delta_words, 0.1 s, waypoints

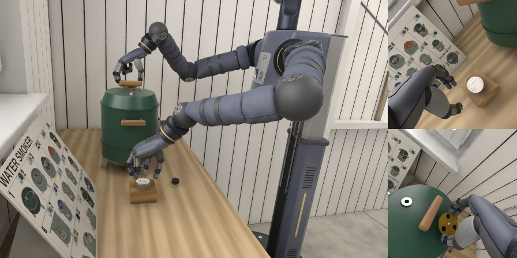R -233 178 1094, 0 100 0, -97 0 -25, 49, tips 15 13 124, 24 77 125, 6 77 125, -10 42 57, -22 41 52. L -110 392 771, 0 100 1, 100 0 1, 40, tips 15 -19 125, 23 -74 125, 7 -74 125, -10 -40 66, -22 -40 59. Base. Camera 1251, 3 30 95, 100 -8 0

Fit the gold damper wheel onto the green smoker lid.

R down 9 tipaway 0 close 14t501508500i500497500m500497500r500499500l501499501 L right 0 close 1t500499499i500499500m500500500r500500500l500500499 B500500500
